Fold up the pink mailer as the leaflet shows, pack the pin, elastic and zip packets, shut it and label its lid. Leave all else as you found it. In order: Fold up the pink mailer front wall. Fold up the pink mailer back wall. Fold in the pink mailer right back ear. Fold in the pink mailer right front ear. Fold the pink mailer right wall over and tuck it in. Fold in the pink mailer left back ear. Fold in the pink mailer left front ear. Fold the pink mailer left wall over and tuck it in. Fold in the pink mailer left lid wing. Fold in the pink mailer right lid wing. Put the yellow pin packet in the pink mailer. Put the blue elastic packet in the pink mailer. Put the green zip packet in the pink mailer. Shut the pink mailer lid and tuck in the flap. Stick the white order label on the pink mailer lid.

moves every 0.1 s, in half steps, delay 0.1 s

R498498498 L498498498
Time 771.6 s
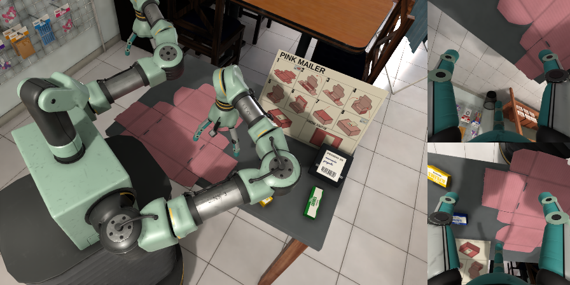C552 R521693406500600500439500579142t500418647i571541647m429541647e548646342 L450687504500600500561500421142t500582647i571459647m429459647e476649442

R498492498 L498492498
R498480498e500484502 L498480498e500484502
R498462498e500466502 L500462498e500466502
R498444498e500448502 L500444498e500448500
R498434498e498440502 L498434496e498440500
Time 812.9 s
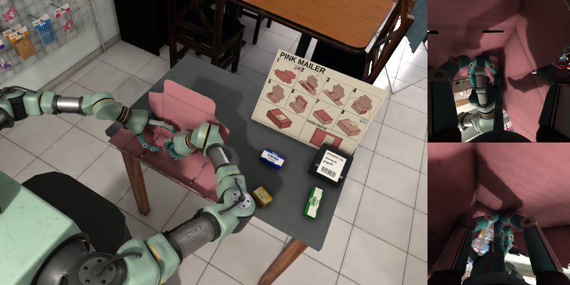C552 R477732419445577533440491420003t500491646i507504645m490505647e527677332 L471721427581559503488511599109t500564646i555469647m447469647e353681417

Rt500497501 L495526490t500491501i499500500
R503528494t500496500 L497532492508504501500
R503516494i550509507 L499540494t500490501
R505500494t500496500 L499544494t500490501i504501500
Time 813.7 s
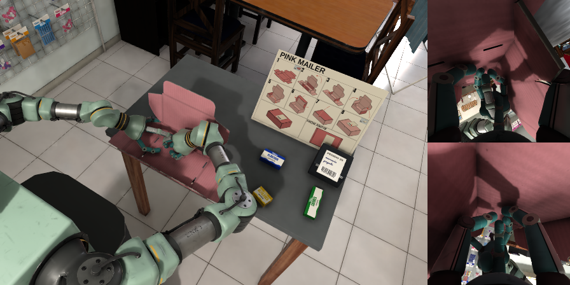C552 R478727418446577532440491420019t500488647i529505651m491506647e530674331 L469725426583556505494500600099t500560647i537468646m445470646e352684415

R546446454i500504500m501498499 Li527498499
R537454463t500505498i465494493m505496497 L501524492t500495501i530498499
R522472476t500513494i449486485m514492491 Li533497498
Rt500520488i451482474m523487482 Lt500496500i536497497
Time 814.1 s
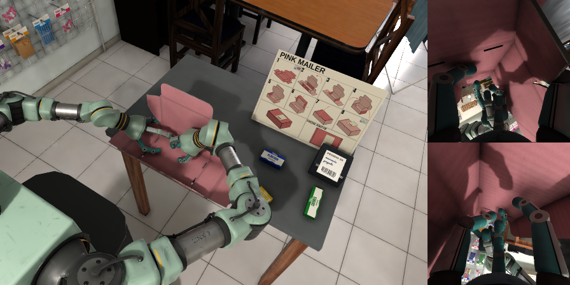C552 R484720412446578532440491420022t500488647i534510652m492504646e535670325 L469726426582557505493500600097t500559647i537468646m446469647e352684415

Rt500516490i470487481m519489485 Li539496496
Rt500496502i502504502m494502503 Lt500496500i541495495
Ri502504503 Li543495493
Lt500497500i546494492
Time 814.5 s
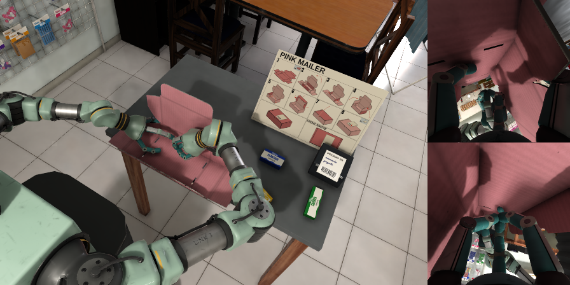C552 R485718410446578532440491420000t500492645i508502644m496504644e536669324 L470725426583556505493501600098t500560647i538469646m446469647e352684415

R500498498 Li547494491
Li549494490
R507498493t500492500i507504500m492504500 Lt500497501i550493489
R525498482500504502500t500484500i514508500m485508500 Li551493488
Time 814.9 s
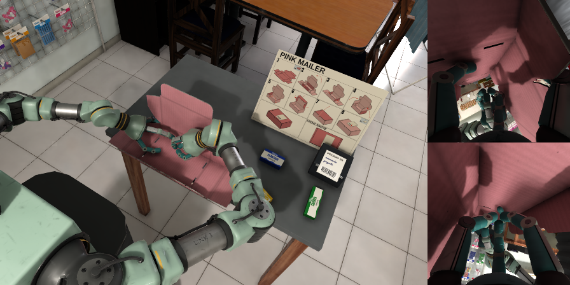C552 R485718410446578532440491420005t500489646i509506647m491505646e536669324 L470725426583556505493502600099t500561646i540470647m446469647e352684415

R547496468498508502500t500477500i520512500m480512500 Li552493486
R572496450496512504500t500482500i517510500m484510500 Lt500497500i552493485
R589496438494514504500 Li553493484
R601496431494516504500t500495500m495503500 Lt500497500i554493483
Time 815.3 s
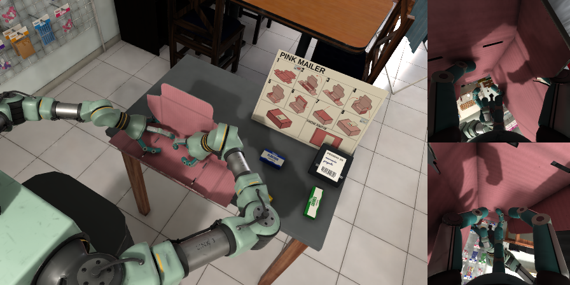C552 R491718406446577533438489423047t500467646i527516647m473516646e539668318 L470724426583556505493502600101t500562647i542470647m446469647e352683415

R602496429494518504500t500498500 Li555493482
R603496431496518504500t500500501 Lt500497501i555493482
R601498435495518506500t500501500
R604500443495518506500 Lt500497501i554493482
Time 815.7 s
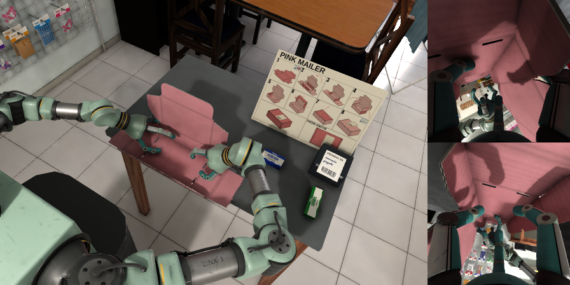C552 R509717394447577536430485430057t500463647i532519647m469518646e545667303 L471724426583556504493502600103t500563646i545471647m446469647e352683415

R602508469495518508500
R596524514495518510500
R575536550495516510500 Li554493481
R538538571495514510500 Li554493481
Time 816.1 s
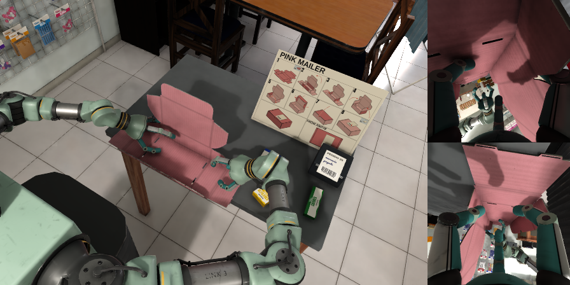C552 R526719388448575540424480438057t500464646i532519647m468518646e547666296 L471724426583556505493502600103t500564647i546472646m446469647e352684415

R498530570
R461522558 Li554494481
R440514525500502500500 Lt500496500
R434506478
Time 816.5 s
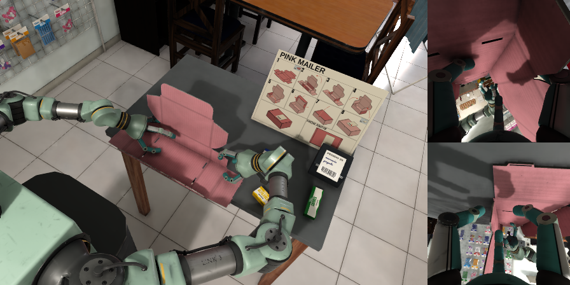C552 R529725399446574541422475443057t500464646i532519647m468518646e543670308 L471724426583556505493502600104t500563647i547472646m446469647e352683415

R429500444
R418496435 Lt500496501
R402496454 Li554494481
R393496487
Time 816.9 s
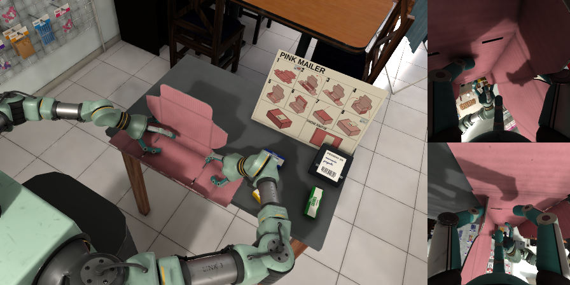C552 R517725394447574542421475443058t500463647i532519647m468518646e545672300 L471724425583555505493502600103t500562647i547473646m446469647e352684415

R396496523
R408498554
R430498570t500502500
R456500572
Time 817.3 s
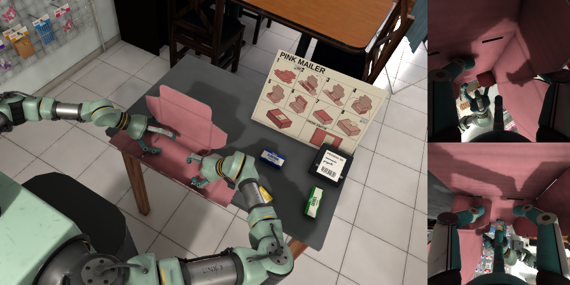C552 R500725395447574541421475443058t500463647i532519647m468518646e544674302 L471723425583555505493502600103t500562647i547473646m446469647e352684415

R480498552 Lt500497500
R505498512
R528496470
R551494435
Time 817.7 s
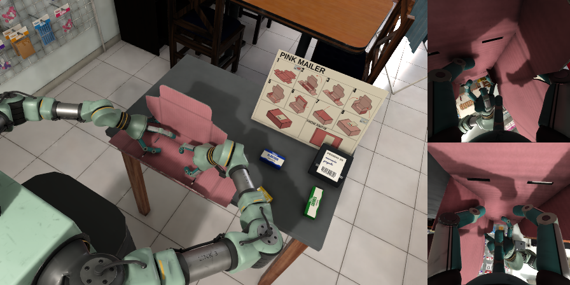C552 R495725404446574541422475443056t500465647i532519647m468518646e540675311 L471723425583555505493502600103t500562647i547473646m446469647e352684415

R569494420t500499500 Lt500498500
R579494417498500502500
R580492425494498503500t500499500
R577492435490496505500
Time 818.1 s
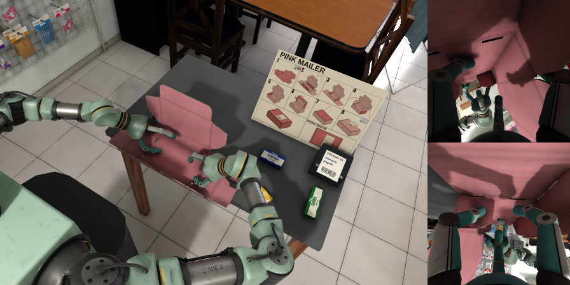C552 R505724392447574541421475443057t500464647i532519647m468518646e545673299 L471723425583555505493502600103t500562646i548473646m446469647e352684415

R571494444488496505500
R566496446489494507500
R545500438490496505500 Li553493482
R513506421 Lt500498501
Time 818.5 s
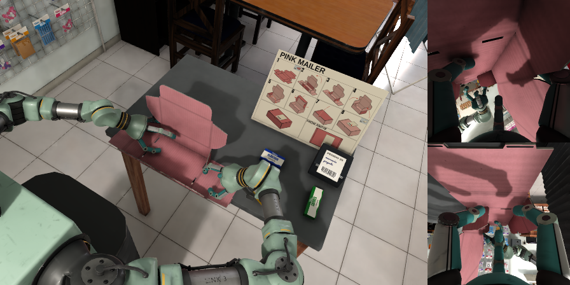C552 R518724381444574536423469443057t500464647i532519647m468518646e547669291 L471723425583556504493502600103t500562646i547473646m446469647e352683415

R477512424494498503500
R448516454494496503500
R435518495492496505500
R436516532490496505500e492514551
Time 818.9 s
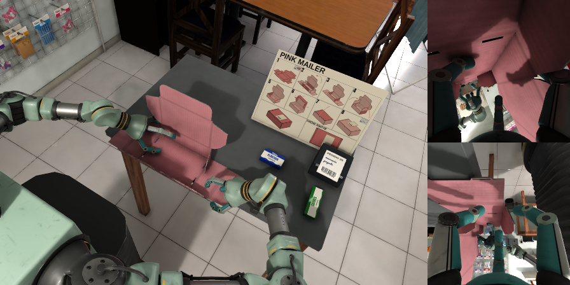C552 R517725369442574533425466443057t500464647i532519647m468518646e548668282 L471723425583556505493502600104t500563647i548473646m446469647e352683415

R457506556490496505500e490510573 Lt500496500
R488488575e489498583
R508476590
R502474598 Li552492482
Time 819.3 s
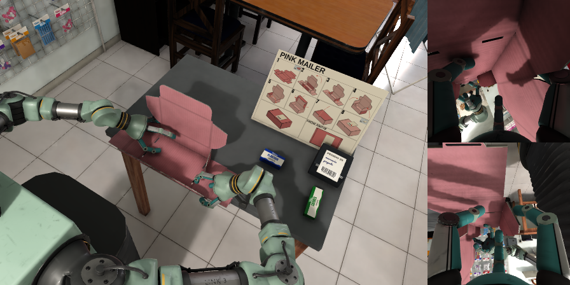C552 R510727378439574527427461443057t500464647i532519647m468518646e546670295 L471723425583556505493502600103t500562647i548473646m446469647e353684415

R478482600i499499500
R450494591i498498500
R426504571
R409514544i497499500
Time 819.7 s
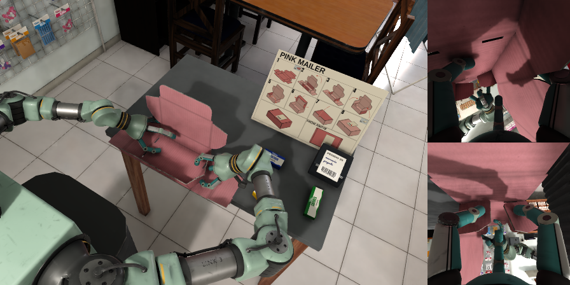C552 R508724393439574527428461443058t500464647i533519647m468518646e543670307 L471723425583556504493502600103t500562647i547473646m446469647e352683415

R407516518i497499500
R419518495 Lt500498501
R447506488
R481484494i499501500
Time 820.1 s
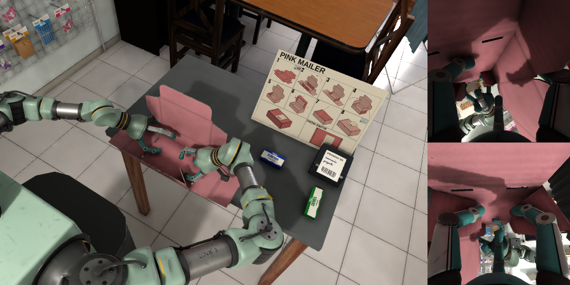C552 R494726398439574527427461443056t500464647i531517647m468518646e540673313 L471723425583556504493502600103t500562647i547473646m446469647e352683415

R516456501
R542428502i500502500
R561418489500504502500i501502500
R579422465500510504500 Lt500496500
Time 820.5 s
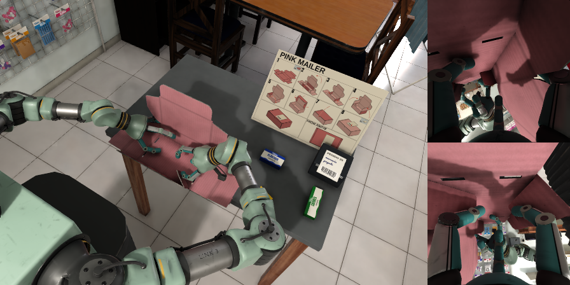C552 R494720397439574527428461443053t500467646i530518647m468518646e542669311 L471723426583555505493502600105t500564647i548472646m446469647e353683415

R591444440499518508500t500494501i502501500
R585478418497528514500t500498500i501500500 Lt500495500
R579502411496534518500
R572516408494540523500
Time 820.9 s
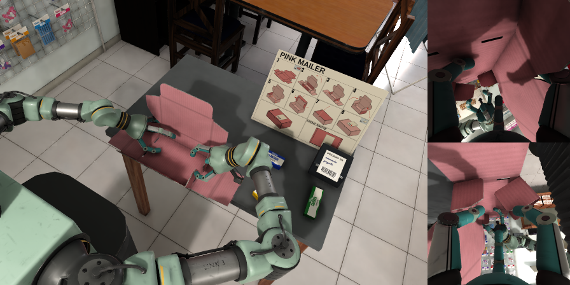C552 R508712387438571534424456452057t500463647i531519647m468518646e548666294 L471723426583555505493502600103t500563646i548473646m446469647e352684415

R566520406494540525500 Lt500496501
R558522405492538527500
R550522407492538527500
R542524410492536529500
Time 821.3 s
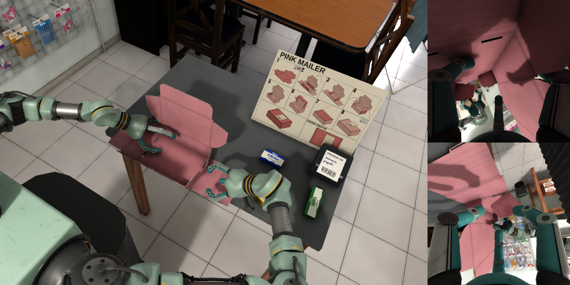C552 R518714373438565544422446470057t500463646i531518647m468518646e549667278 L471723426583555505493502600103t500562647i548473646m446469647e352684415

R533530415495534531500
R522538424495532533500
R510550433493530535500 Lt500497500
R501560442493530535500
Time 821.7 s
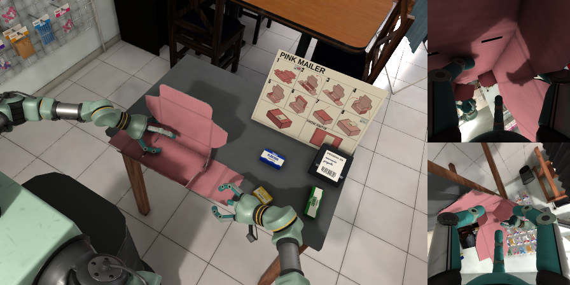C552 R525719359437555555428431487057t500463646i531518647m468518646e547667261 L471723426583555505493502600103t500562647i548473646m446469647e352684415

R493568446493528537500
R492572449493526539500
R488578459493522539500
R486590475495520535500 Lt500498501
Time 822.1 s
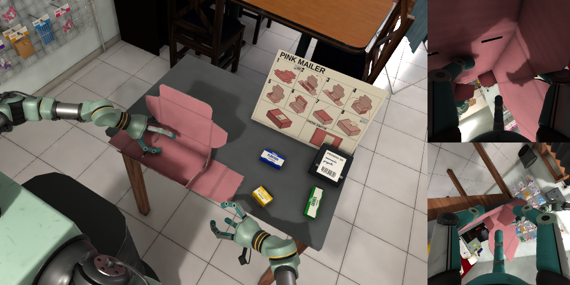C552 R525730349437544564444417501057t500463646i531518647m468518646e544670253 L471723426583555505493502600103t500562647i548473646m446469647e352684415

R483592493496516528500
R485582507500512520500
R487560513501506512500
R491534511
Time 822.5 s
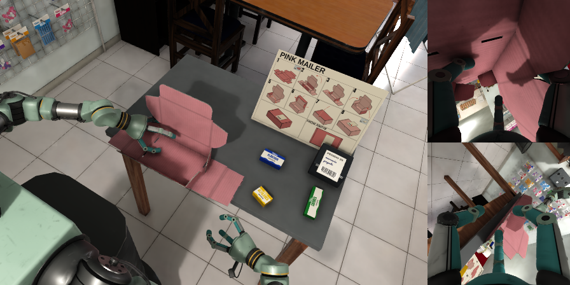C552 R522744347436533569460409507057t500463646i531518647m468518646e541681255 L471723426583556505493502600104t500563647i548473646m446469647e352684415

hold
hold
hold
Lt500497500
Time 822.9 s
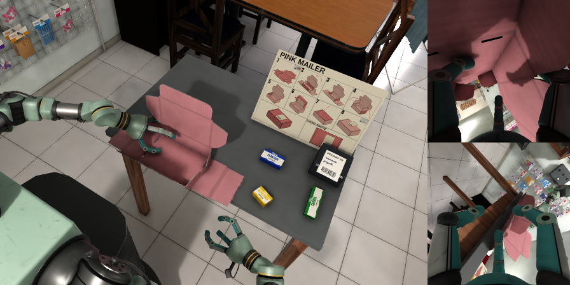C552 R521749348436532570462408507057t500463646i531518647m468518646e539685257 L471723426583555505493502600103t500563647i548473646m446469647e352684415

hold
hold
R498498502 Lt500498500
R498498504
Li552492482
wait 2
R503502516t500496500i504502500m497502500
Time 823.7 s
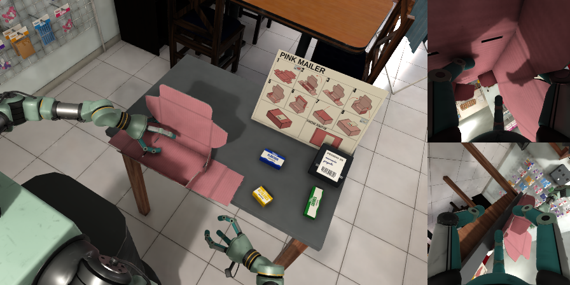C552 R522749348436532570462408507057t500463646i531518647m468518646e539685257 L471723426583556505493502600103t500562647i548473646m446469647e353683415

R511506529498498500500t500488500i511506500m489506500
R516508543t500481500i517509500m483509500
R518502547498496500500i514508500m486508500
R511482535498496498500
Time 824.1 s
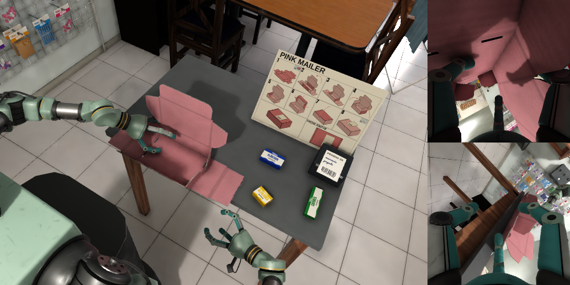C552 R524750354435532569462408508090t500446647i546526647m454526647e539688263 L471723426583556505493502600103t500562647i548473646m446469647e353683415

R504458522496494494500m497502500
R499436510495494488500
R493422507497492484500
R487418513498490478500
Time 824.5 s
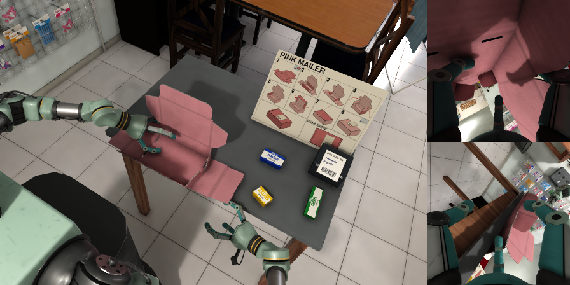C552 R525744356434536567459409508096t500444646i549528647m452528646e541684264 L471723425583556505493502600103t500563647i548473646m446469647e352683416

R481420518500488472500m499501500
R474424522503488466500m499501500
R468430527505488459500 Lt500497501i551491482
R460438529506490457500m498502500
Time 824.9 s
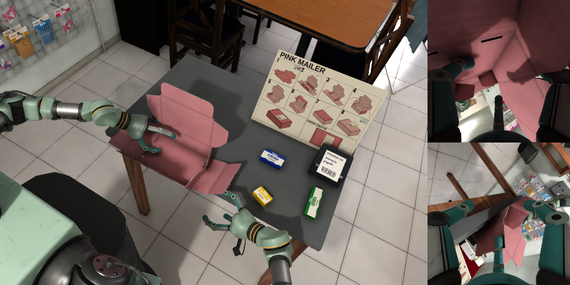C552 R521730360438548562441419504096t500443646i549528647m451526646e545672260 L471723426583556504494502600105t500565646i548472646m446469647e353683416

R457446534508494457500 Lt500495501
R451456536512496457500 Lt500494501
R449464536514500457500m500503500e511466517
R449474536515504463500
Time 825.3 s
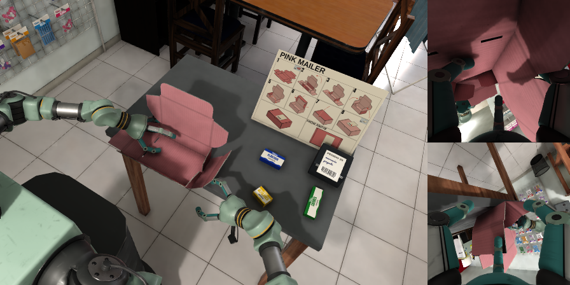C552 R515723364448558563425434499097t500443646i549528647m450527646e547667261 L471723426583556505493502600104t500563647i548472646m446469647e353683416

R451484534515506469500
R451492532516508475500
R450500530516508479500 Lt500496500
R451502532521510482500
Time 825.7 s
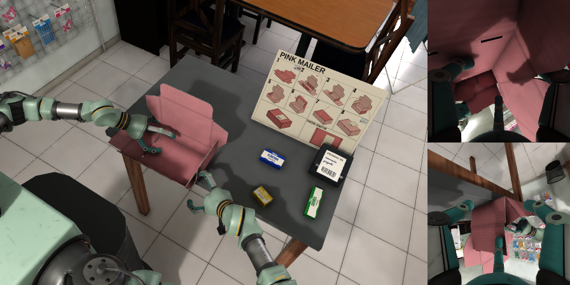C552 R508721370462560570414449497097t500443646i549528647m450529646e548664264 L471723426583555505493502600104t500562647i548472646m446469647e352684415

R457502532525510486500e482570506 Lt500496500
R466498527527510488500m501501501e475578494
R481496518521506492500
R491496511512504495500
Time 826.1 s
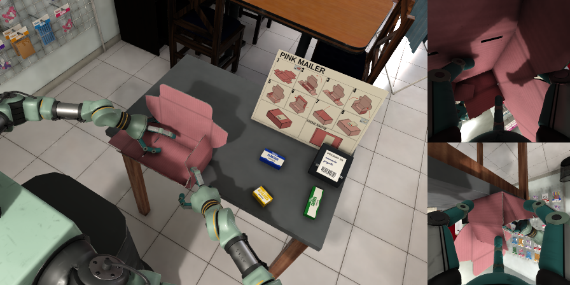C552 R501721375470553580410457495096t500443646i549528647m452526647e546673266 L471723426583556505493502600103t500561647i548473646m446469647e352684415

Lt500497500
Rm499505500
Lt500498500
Rm500504500
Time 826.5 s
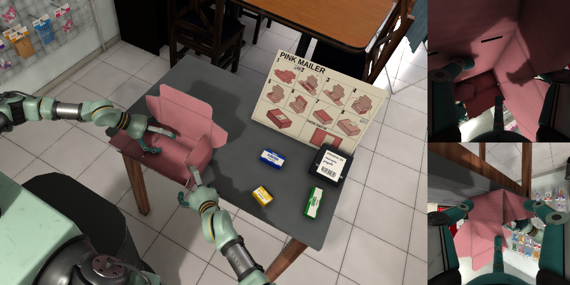C552 R501721376472550582409458495096t500443646i549528647m452526647e545677265 L471723426583556505493502600103t500561646i548473646m446469647e353683415

R497496506498498496500t500509500i492495500m508498500 Lt500498501
R495490510497494494500t500512500i490494500m510496500
R493486515497492492500i490494500m510495500
R493486517497492492500t500503500i495497500m506498500
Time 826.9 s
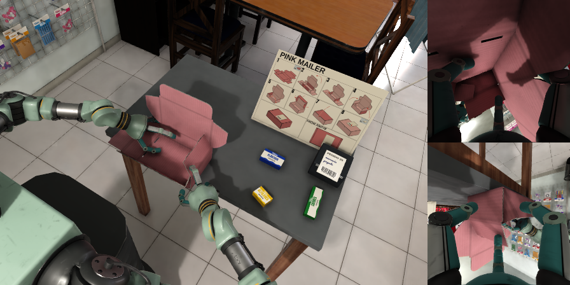C552 R500719377471551581409460493078t500454646i540523647m457522647e545676266 L471723426583556505493502600103t500562647i548473646m446469647e353683415

R494482519495490486500t500513498i483490496m519491496
R492478523490488481500t500524494i471484490m530485490
R490480529486486473500t500522494i473485490
R491486533481486469500t500491502i511507503m491509503
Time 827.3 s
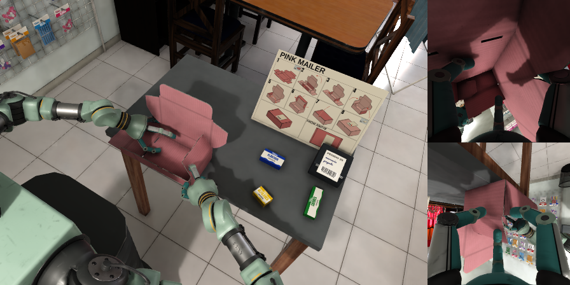C552 R499716380471556577406468488028t500475642i518510640m481508639e547673272 L471723426583556505493502600104t500562647i548473646m446469647e353684415

R493494535475486468500t500482505i523514507m478517508 Lt500498500
R491500535467490471500i528517507m471521509e507466600
R483508536460496477500i528518507m478518504e501466610
R479514534456500482500i529519506m486512501
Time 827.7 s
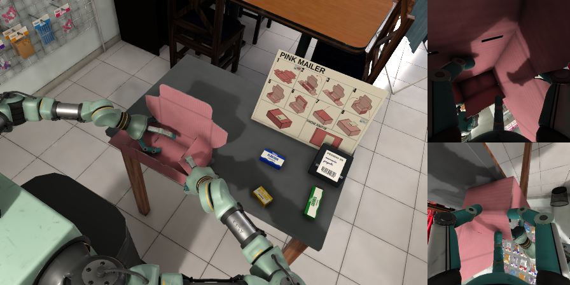C552 R500714383476570568403480486060t500458647i524512641m461522647e548669282 L471723425583556505493501600104t500563646i548473646m446469647e353683415

R479520532456504484500i530522506 Lt500496501i551490483
R480526528457504486500i531523506m498503500
R482532524457506486500i531525506m502500500
R482536520457506486500i530528505m505498500 Li551489483
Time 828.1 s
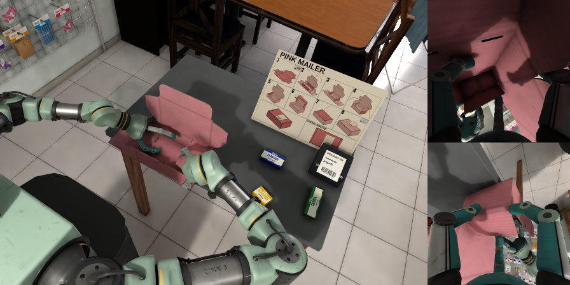C552 R498713386484586548401487491073t500457647i533508641m452530648e548661299 L471723425583555505493501600104t500563647i548473646m446469647e353683415

R483540517456506484500i529530505m506495500
R487546515456506484500i527532505m507494500 Li550489483
R491550513458506483500i521529504m508493499 Lt500497500
R499526510465504485500i488495500m508493499
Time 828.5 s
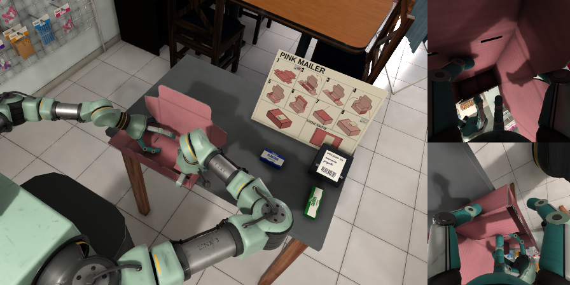C552 R496720389493597525400494496091t500457647i557535647m457527647e542656317 L471723426583555505493502600103t500561647i548472646m446469647e352684415

R500514504475502488500i481485500m507494499
Rt500505499i499494501m507494499 Lt500499500
R502502498494500497500t500517496i488491499m523486494 Li551491483
R500500498t500526491i474484494m534479486 Lt500499500
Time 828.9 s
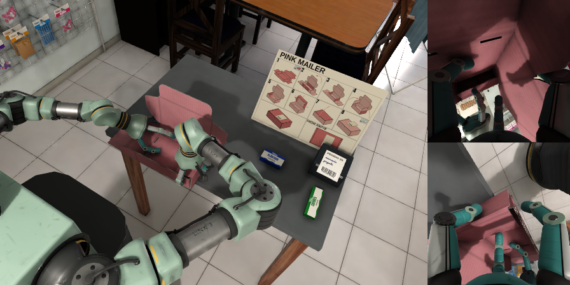C552 R496722389499599511400500498075t500460646i547527648m463522646e537654326 L471723426583556505493502600103t500561647i548472646m446469647e352683416

Rt500526491i474485494m528483488 Lt500499500
Rt500522494i486491496m513492496 Lt500499500i551491483
R496498502500500500500t500515498i496495499m493503506 Lt500499500
Rt500511499i502496499m486506508 Lt500499500
